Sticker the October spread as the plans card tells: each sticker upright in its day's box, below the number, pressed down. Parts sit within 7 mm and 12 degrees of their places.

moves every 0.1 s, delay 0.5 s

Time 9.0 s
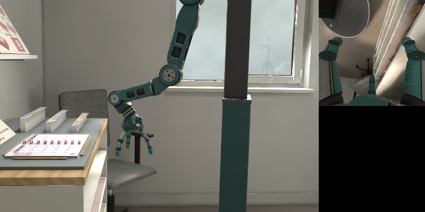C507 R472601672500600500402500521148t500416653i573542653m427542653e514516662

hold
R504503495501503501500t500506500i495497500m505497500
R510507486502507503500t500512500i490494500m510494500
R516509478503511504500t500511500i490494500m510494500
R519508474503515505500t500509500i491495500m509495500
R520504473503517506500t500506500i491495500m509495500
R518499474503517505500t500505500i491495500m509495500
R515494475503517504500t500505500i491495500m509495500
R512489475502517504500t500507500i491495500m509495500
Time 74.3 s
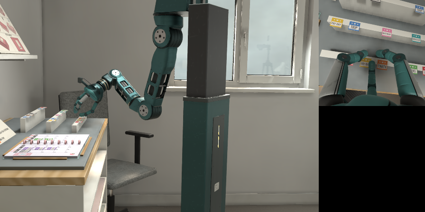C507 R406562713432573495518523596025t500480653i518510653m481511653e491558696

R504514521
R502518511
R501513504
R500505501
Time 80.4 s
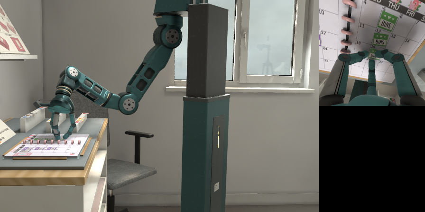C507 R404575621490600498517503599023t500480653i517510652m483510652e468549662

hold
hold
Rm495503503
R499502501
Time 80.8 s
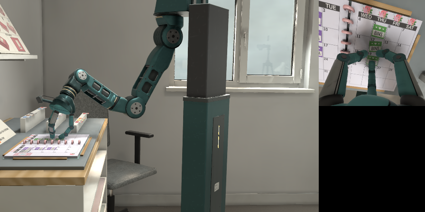C507 R400575622472596497524510597024t500479653i518510652m483510652e474552663

R498491506m494503504
R497480515m493504504
R496479529500501504500m498501501
R495486542500501507500m501499499
R495493549499500507500
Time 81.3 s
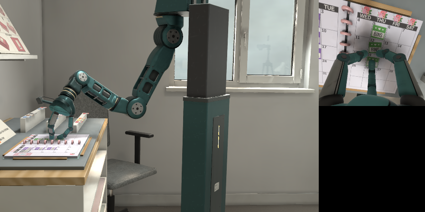C507 R400576622472596497524510597022t500479653i518510652m485509650e474552663

R494495552499500507500m502499499
R493496552500500507500
R493496551500500506500
R493495550500501506500
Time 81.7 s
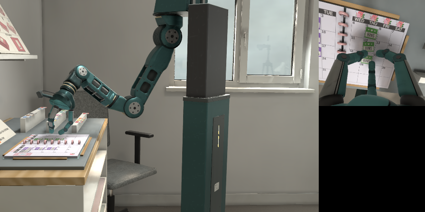C507 R398569631469595497524511596027t500479653i518510652m480512654e473553668

R494495551500501506500
R494496551500500507500
R493496551500500507500
R493496551500501506500
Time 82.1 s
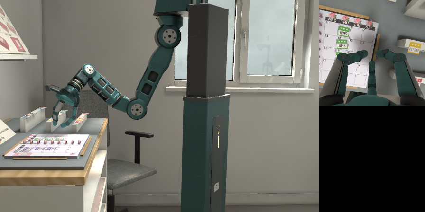C507 R396566653459591496522515596025t500479653i518510652m482511653e477555677

R493495551499501506500
R493496551499500507500
R493496552500500507500
R493496551500501507500
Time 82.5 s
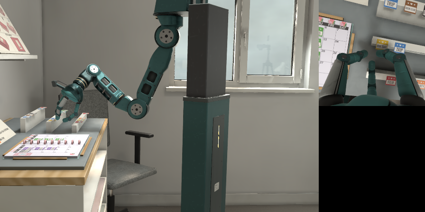C507 R393564675450586495521517596025t500479653i518510652m482511653e479555685

R494496551500501506500
R494495551500501506500
R493495551500500507500
R493496551500500507500
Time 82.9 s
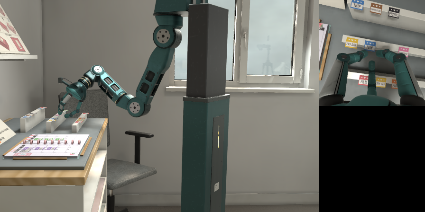C507 R390562697441581495520521596025t500479653i518510652m482511653e478554695

R493496551500501506500
R493496551499501506500
R494496549499501507500
R495500542500501507500
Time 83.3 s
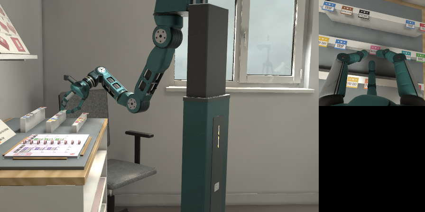C507 R387560719434575495518523596025t500479653i518510652m482511653e476550705

R496506533500500505500
R497513522
R498517512
R499513504
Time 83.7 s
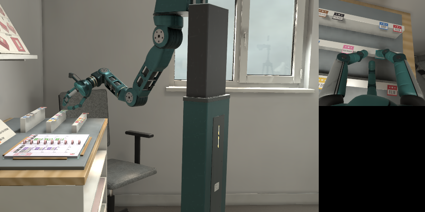C507 R385558742426568494516526595025t500479653i518510652m482511653e473543718

hold
hold
hold
R499505499
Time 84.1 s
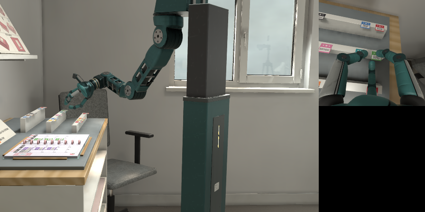C507 R383561754422563494514527595025t500479653i518510652m482511653e472538724

R498509499500501501500
R497510500
R497508500500500502500
R496504499500500505500
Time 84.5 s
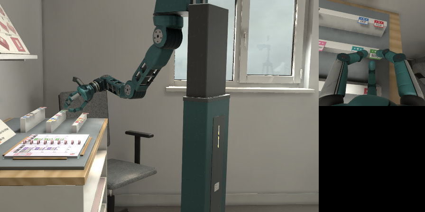C507 R383564755423563494515527595025t500479653i518510652m482511653e472538724

R496502499500500507500
R498499500500500506500
R500496501500500505500
R500492500
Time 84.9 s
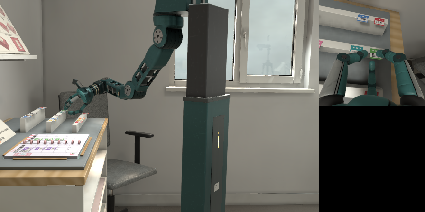C507 R382567755421562495515527595025t500479653i518510652m482511653e472538724

R500488500
R501478498
R502471493t500503500i498499500
R506476477500499499500t500503499i497498499m504498499
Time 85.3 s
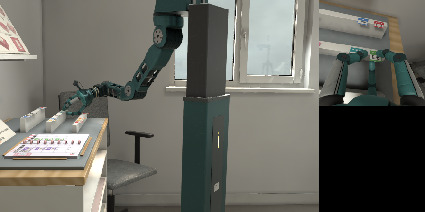C507 R381567755416554495512528595025t500479653i518510652m482511653e473539724

R510486461500499497500
R513495451500499496500t500502499i497498499m504498499
R514501449500498496500
R514504449501498496500
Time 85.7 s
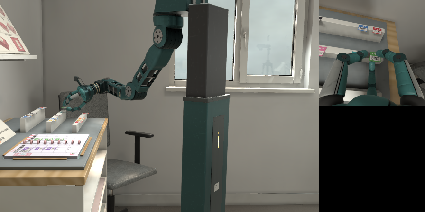C507 R381558754416554495512528595025t500480653i518510652m482511653e473540723

R513504449501498496500
R513504449500498496500
R513504450500498496500t500501500
R513503449500499496500
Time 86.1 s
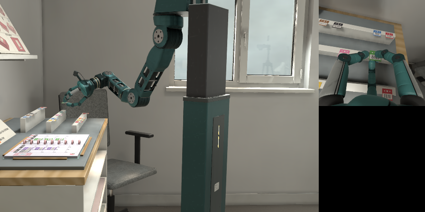C507 R386555734419559494512527595017t500483652i514508651m486508652e478549711

R513503449500499495500
R514504449500498495500t500499501i501501501m499501501
R514504450500498496500
R514504449501498496500
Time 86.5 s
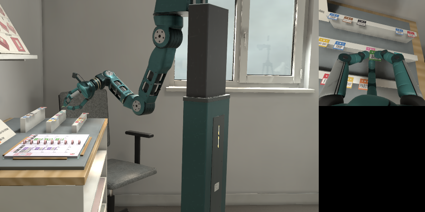C507 R392557712423564492512526596016t500484651i514508651m486508652e484555698

R513504449501498496500
R513504449500498496500
R513504449500498496500
R514504449500498496500
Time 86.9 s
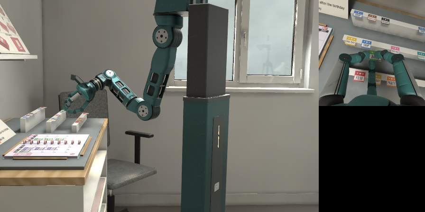C507 R397559690428569492512524596017t500483652i515508652m485509652e491559688

R514504450500498496500
R513504450500499496500
R513503449500499496500
R513503449500498496500
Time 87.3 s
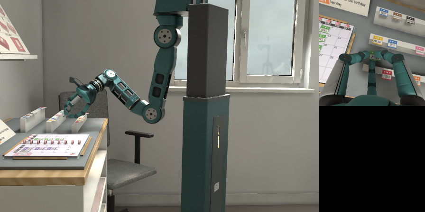C507 R403561668433573491511522597018t500483652i515509652m485509653e497560681

R513504450500498496500
R512506454500498495500
R511507461500498496500
R507512473
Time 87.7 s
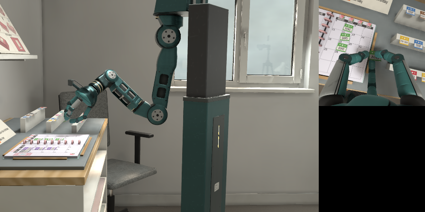C507 R409563646438578490511521597018t500483652i515509652m485509653e499561677

R504516485
R503511494
hold
R500500500
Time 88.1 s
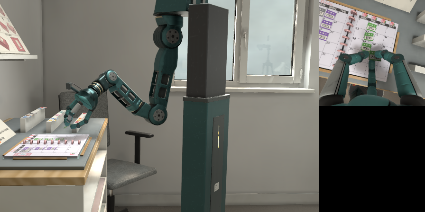C507 R414565626443581490510520598018t500483652i515509652m485509653e496560672

hold
R499500500500500499500
hold
R500503501501500496500
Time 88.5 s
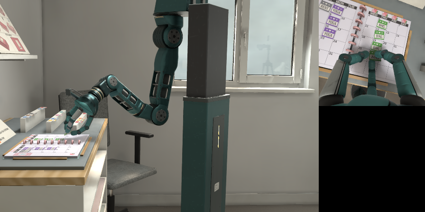C507 R415569622443581489510520598018t500483652i515509652m485509653e498560672

R501508501503500488500
R501511500504500482500
R500510500504500481500
R500507500504500481500
R499504500504500481500
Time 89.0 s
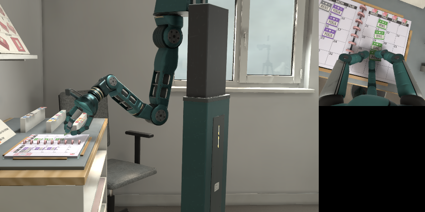C507 R415570622444582489510520598018t500483652i515509652m485509653e497560672

R498503500504500481500
R498503500504500481500
R499502500503500485500
R499500500501501493500
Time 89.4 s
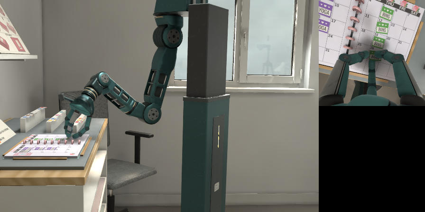C507 R416574622466594494514511598018t500483652i515509652m485509653e486557667

hold
R501500500500500500500
hold
hold
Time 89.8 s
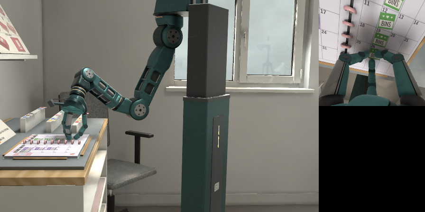C507 R416576622494600499516502599018t500483652i515509652m485509652e473552663

hold
R496497499498501507500t500497500i503501500m498501500
R493494499497503514500t500496500i503502500m497502500
R490495500497505517500
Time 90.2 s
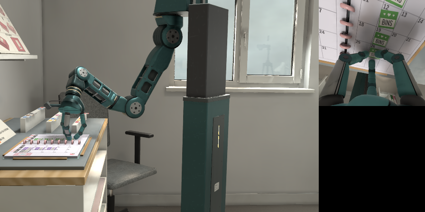C507 R416576622497600500516501599018t500483652i515509652m485509652e473551662

R487499502498507516500
R490506502499505510500
R496510501500503504500
R499508501
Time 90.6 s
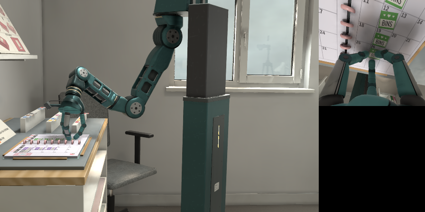C507 R414575622491600498517504598020t500482652i516509652m484509652e476553663

hold
R498505500500500499500m495503503
Rm494503504
Rm494504504
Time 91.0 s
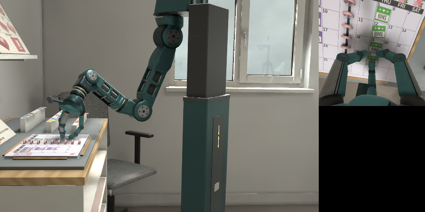C507 R410575622472596497523510597024t500479652i518510652m484509651e481555665

R499502501m493504504
R496490506m492505505
R493478514500500501500
R490476523499500507500m497502501
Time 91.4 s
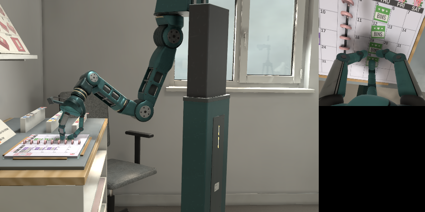C507 R410576622472596497524510597022t500479652i518510652m486508650e481556665

R488483532499501513500m502499498
R485488541499501517500m504498498
R482488547499500518500
R480489549499500517500
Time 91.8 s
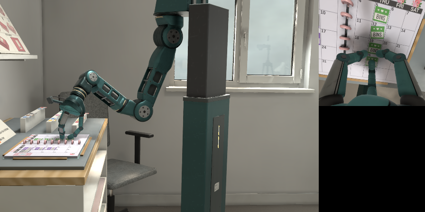C507 R409573624472596497524510597027t500479652i518510652m480512654e479555665

R479489549498501517500
R480489549498501517500
R481491547499501517500
R484495538499501515500
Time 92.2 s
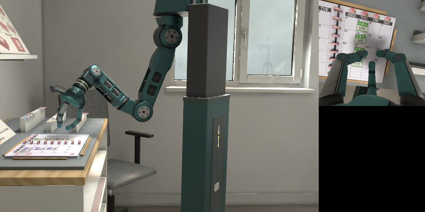C507 R403565639454588496523516596026t500479652i518510652m481511653e485558673

R489502529500501512500
R492511519500501507500
R495517511500500503500
R497512505
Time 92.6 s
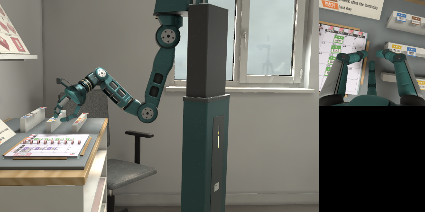C507 R394560660433574494518524595025t500479652i518510652m482510653e490559680

R499504502
hold
hold
R500503499
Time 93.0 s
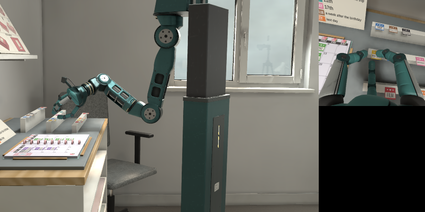C507 R389562672423563495515527595025t500479652i518510652m482510653e494560681

R499507499
R498509499500501501500
R497507499500500502500
R496505499500500504500
R496503500499500507500
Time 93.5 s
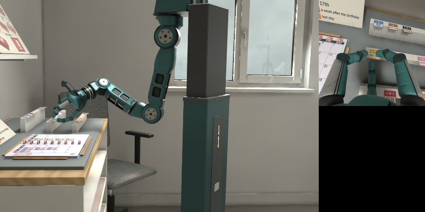C507 R388564673422563495515527595025t500479652i518510652m482510653e495560681

R498499500499500507500
R500496501500500505500
R501492500500500503500
R501489500
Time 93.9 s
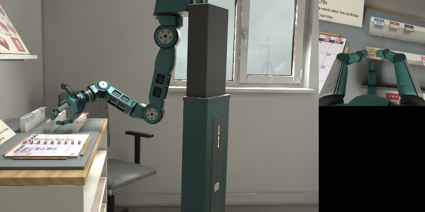C507 R387567672421561495515527595025t500479652i518510652m482510653e496560681

R500479497
R501471493500500499500t500503500i498499500m503498500
R504478478501499494500t500502499i497499499m504498498
R506492464502498489500t500502499
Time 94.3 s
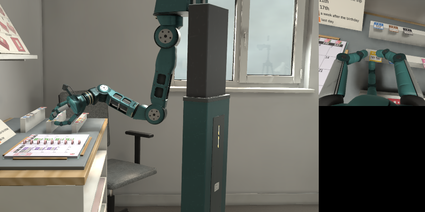C507 R386566672416554495512529595025t500479652i518510652m482511653e499561681

R508504453502497487500t500501500i500500501m501500500
R509510449501497487500t500501500i499499500m502499500
R509512448501497486500t500501500
R509513450501497486500t500501501i499499500m500500501
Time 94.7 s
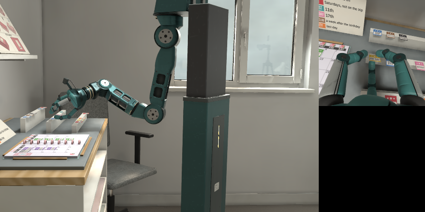C507 R387557670417555494513529595022t500481652i517510652m483510653e494560681

R508513457501497487500t500501500i498499499m501500500
R506513466501497489500i500500501m499501501
R504516477501498494500
R503518486500499498500
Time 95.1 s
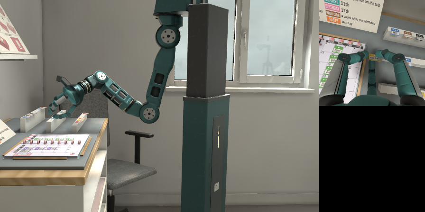C507 R390559650429570493514524596018t500482652i516509652m486508652e488559676

R502512494
hold
hold
hold
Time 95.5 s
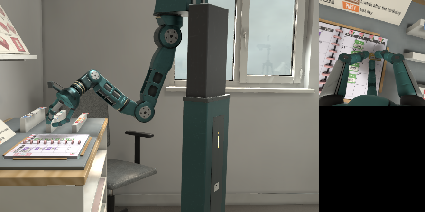C507 R393565632443582492514520597017t500483652i515509652m486508652e483557670

R500500500
R500501500500500499500
R501505500501500492500
R501510501503500484500
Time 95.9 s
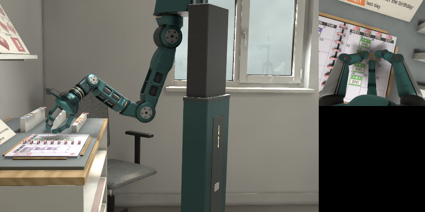C507 R394569630443582491514520597018t500483652i515509653m485508653e484557670

R500511501503500481500
R500509500503500480500
R500505500503500481500
R499503500503500481500
R498502500503500481500
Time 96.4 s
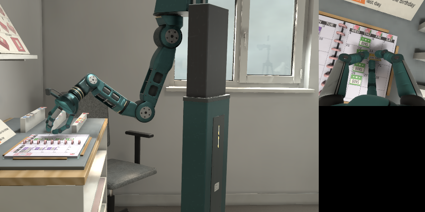C507 R395571630450586492515518597018t500483652i515509653m485508653e480556669

R497501500503500483500t500497501i502501500m498501500
R495498499501501496500t500496501i503502500m497502500
R492495499499502510500
R490496500498504516500
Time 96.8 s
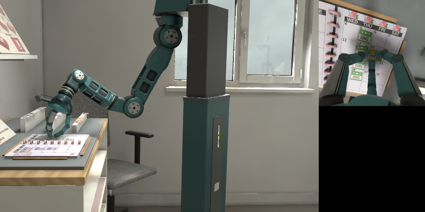C507 R395575630476597496519508598018t500483652i515509653m485508653e467549666

R488499502498505516500
R491505502499503510500
R496510501499502504500
hold
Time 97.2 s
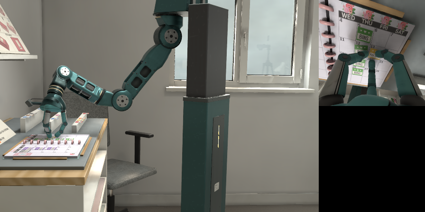C507 R394575630490600499521503598023t500480653i517510653m483510653e462546665

R500506500
R499505500m496502503
Rm495503503
R499503501m494503503
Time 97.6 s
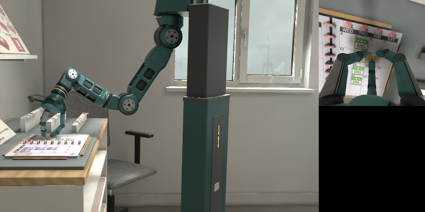C507 R389575630472596498525509596024t500479653i518511653m483510652e467549666

R501491505m493504504
R503479512
R508477524500500505500m498501501
R514484537499500510500m502499499
R517491545499500512500
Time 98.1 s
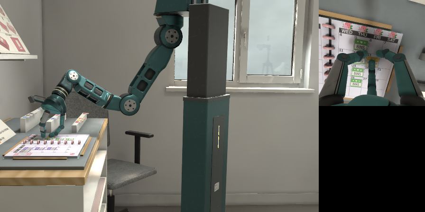C507 R389575630472596497525510596023t500479653i518511653m485508651e467549666

R518493548499500512500m502499499
R518495549500500512500
R517496549500501512500
R517496549499501512500
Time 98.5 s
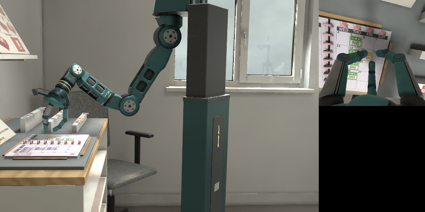C507 R392568640465594497524512596027t500479653i518511653m480511654e471552670

R518496549499500511500
R518496549499500511500
R517496549499501512500
R517496548500501512500
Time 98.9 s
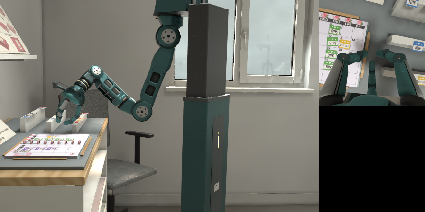C507 R400565661448585496522518596025t500479653i518511653m482511653e486558679

R516497546500501512500
R513501538500501510500
R509507529500500507500
R506514518500500503500
